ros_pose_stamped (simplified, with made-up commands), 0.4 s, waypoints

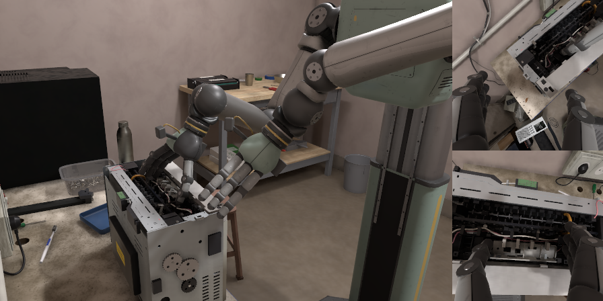R 666 -170 1006, 52 -8 -85, 11 -98 16, 122, tips 0 -70 145, 23 70 147, 0 70 147, -23 70 147. L 632 37 1060, 59 -27 -76, -67 -68 -28, 126, tips 0 76 145, 23 -74 147, 0 -74 147, -23 -74 147. Camera 992 585 1403, -52 -78 -35, -83 55 1
right_pose: {position: {x: 0.6661, y: -0.1696, z: 1.0058}, orientation: {x: 0.960, y: 0.073, z: 0.265, w: 0.063}}
right_gripper: {position: 0.1219}
right_thumb: {thumb_x: 0.0000, thumb_y: -0.0701, thumb_z: 0.1452}
right_index: {index_x: 0.0230, index_y: 0.0695, index_z: 0.1468}
right_middle: {middle_x: 0.0000, middle_y: 0.0695, middle_z: 0.1468}
right_ring: {ring_x: -0.0230, ring_y: 0.0695, ring_z: 0.1468}
left_pose: {position: {x: 0.6324, y: 0.0370, z: 1.0595}, orientation: {x: -0.850, y: 0.397, z: -0.347, w: 0.003}}
left_gripper: {position: 0.1261}
left_thumb: {thumb_x: 0.0000, thumb_y: 0.0758, thumb_z: 0.1447}
left_index: {index_x: 0.0230, index_y: -0.0741, index_z: 0.1465}
left_middle: {middle_x: 0.0000, middle_y: -0.0741, middle_z: 0.1465}
left_ring: {ring_x: -0.0230, ring_y: -0.0741, ring_z: 0.1465}

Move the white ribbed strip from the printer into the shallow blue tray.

right_pose: {position: {x: 0.6656, y: -0.1672, z: 1.0058}, orientation: {x: 0.959, y: 0.073, z: 0.265, w: 0.063}}
right_gripper: {position: 0.1015}
right_thumb: {thumb_x: 0.0000, thumb_y: -0.0584, thumb_z: 0.1455}
right_index: {index_x: 0.0230, index_y: 0.0580, index_z: 0.1470}
right_middle: {middle_x: 0.0000, middle_y: 0.0580, middle_z: 0.1470}
right_ring: {ring_x: -0.0230, ring_y: 0.0580, ring_z: 0.1470}
left_pose: {position: {x: 0.6325, y: 0.0371, z: 1.0595}, orientation: {x: -0.850, y: 0.397, z: -0.347, w: 0.003}}
left_thumb: {thumb_x: 0.0000, thumb_y: 0.0755, thumb_z: 0.1448}
